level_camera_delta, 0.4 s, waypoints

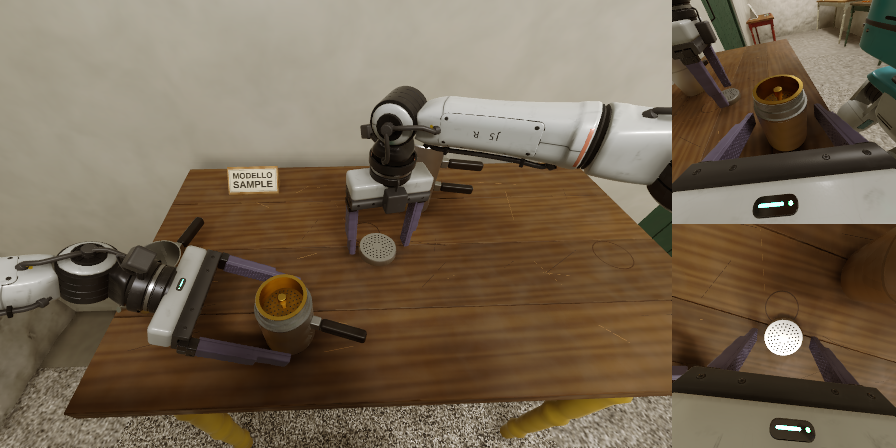R 84 440 367, 0 100 0, 98 0 19, 98. L -75 416 200, 91 42 -3, -3 0 -100, 110. Base. Camera 467, 0 73 69, 100 0 0

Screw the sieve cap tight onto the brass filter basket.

R500512500500500500500 L500500500 B500500500
